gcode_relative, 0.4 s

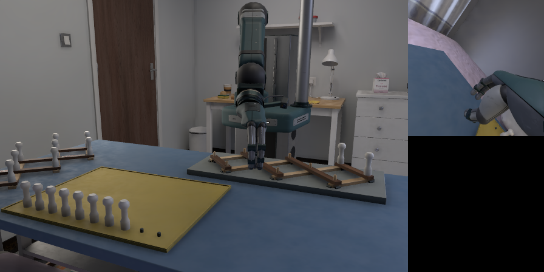R 715 333 907, 24 11 -96, 87 42 26, 33, tips 15 23 124, 24 71 126, 6 71 125. Base. Camera 1372 641 1127, -81 -54 -22, -56 83 -1

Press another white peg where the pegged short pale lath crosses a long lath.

G91 G1 X74.8 Y-57.0 Z0.0 A0.6 B-1.5 C-6.1 S32.7
